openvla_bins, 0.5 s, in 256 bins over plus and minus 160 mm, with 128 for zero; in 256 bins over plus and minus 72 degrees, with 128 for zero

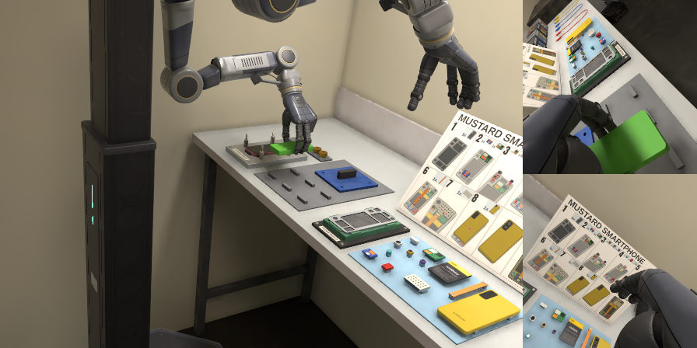R 327 -135 1082, -10 90 42, 85 -14 51, 96, tips 15 -12 123, 21 106 124, 4 106 125, -13 107 122, -28 104 102. L 87 -79 1584, -9 91 40, -50 -39 77, 48, tips 15 -15 124, 24 -78 125, 7 -78 125, -10 -41 57, -21 -40 52. Base. Camera 679, 10 -90 -42

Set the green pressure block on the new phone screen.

128 128 128 128 128 128 255 128 128 128 128 128 128 128 128 128 128 128 128 128 128 128 91 92 208 128 127 127 88 128 128 129 128 128 128 128 128 128 128 127 127 128 128 128 128 128 128
